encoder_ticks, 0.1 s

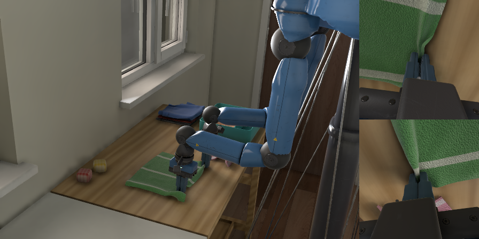R joints -32 2 92 -1 -92 -56, 400 -17 17, 5 0 -100, 100 -3 5, 5. L joints 0 -6 101 0 -92 -92, 404 213 15, 4 0 -100, -100 3 -4, 6. Torso joints 711. Base. Camera -154 1469 875, 39 -84 -39, -90 -43 4
1678,2071,3095,2035,1004,1410,5,2043,1977,3192,2047,999,1007,6,711,0,0,2048

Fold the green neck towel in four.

1682,2081,3075,2032,1007,1406,5,2043,1988,3176,2047,1004,1008,5,711,0,0,2048
